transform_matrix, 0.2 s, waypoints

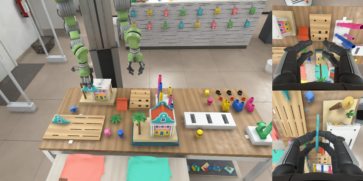R 495 -129 220, 9 -2 -100, -96 26 -9, 0, tips 19 -7 146, 18 8 146, -18 8 146, -18 -7 146. L 528 202 298, 1 0 -100, 26 96 0, 28, tips 18 22 146, 18 -22 146, -18 -22 147, -18 22 146. Base. Camera 1450 51 986, -73 11 -68, 19 98 -4
right matrix: -0.260 -0.961 0.091 0.495 -0.966 0.259 -0.025 -0.129 0.000 -0.094 -0.996 0.220; gripper: 0.000; thumb: 0.019 -0.007 0.146; index: 0.018 0.008 0.146; middle: -0.018 0.008 0.146; ring: -0.018 -0.007 0.146
left matrix: -0.964 0.264 0.007 0.528 0.264 0.964 0.000 0.202 -0.006 0.002 -1.000 0.298; gripper: 0.028; thumb: 0.018 0.022 0.146; index: 0.018 -0.022 0.146; middle: -0.018 -0.022 0.147; ring: -0.018 0.022 0.146
base: 0.000 0.000 0.000

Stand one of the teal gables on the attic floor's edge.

right matrix: -0.260 -0.961 0.089 0.499 -0.966 0.259 -0.027 -0.126 0.003 -0.093 -0.996 0.218; gripper: 0.001; thumb: 0.019 0.006 0.139; index: 0.018 -0.015 0.134; middle: -0.018 -0.017 0.133; ring: -0.018 0.016 0.133
left matrix: -0.962 0.273 0.002 0.533 0.273 0.962 -0.008 0.204 -0.004 -0.007 -1.000 0.295; middle: -0.018 -0.021 0.146
base: 0.002 0.001 0.000
